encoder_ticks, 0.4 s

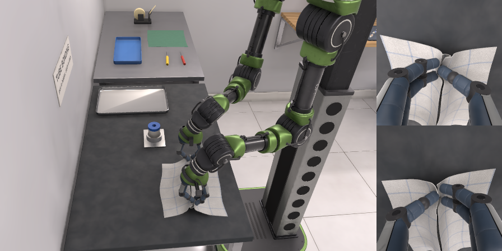R joints -53 16 85 -31 -79 -123, 434 158 49, -5 0 -100, -100 7 5, 1, tips 0 -9 143, 12 9 145, -12 9 145. L joints 25 -6 111 18 -72 151, 449 361 48, -5 0 -100, 100 -7 -5, 0, tips 0 7 143, 12 -8 145, -12 -8 145. Torso joints 709. Base. Camera 616 1111 949, -14 -78 -61, -99 13 5
1449,2226,3016,1696,1144,643,1,0,-9,143,12,9,145,-12,9,145,2333,1981,3309,2253,1226,3761,0,0,7,143,12,-8,145,-12,-8,145,709,0,0,2048

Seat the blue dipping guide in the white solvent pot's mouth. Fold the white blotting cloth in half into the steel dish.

1442,2256,3161,1685,1002,559,0,0,-2,140,12,4,143,-12,5,143,2339,2024,3459,2254,1057,3815,0,0,2,140,12,-3,143,-12,-3,143,709,0,0,2048
